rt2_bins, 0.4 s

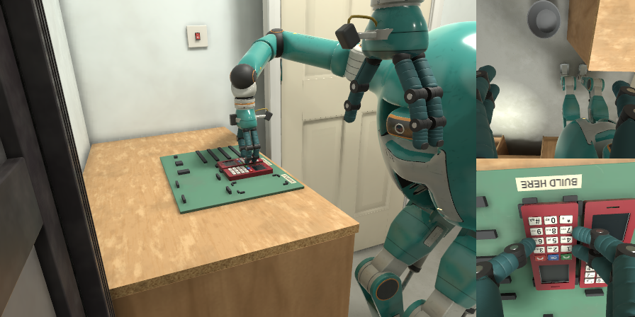R 445 -293 38, 0 2 -100, -3 100 2, 41, tips 0 -31 145, 12 26 146, -12 26 146. L 413 217 242, 0 0 -100, 0 -100 0, 126, tips 0 75 145, 12 -74 147, -12 -74 147. Base. Camera 735 570 354, -27 -90 -33, -95 31 -5

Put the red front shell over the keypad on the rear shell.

0 128 128 128 128 128 128 159 128 122 129 128 137 129 128 136 129 128 128 128 128 128 128 0 128 128 128 128 128 128 128 128 128 128 128 128
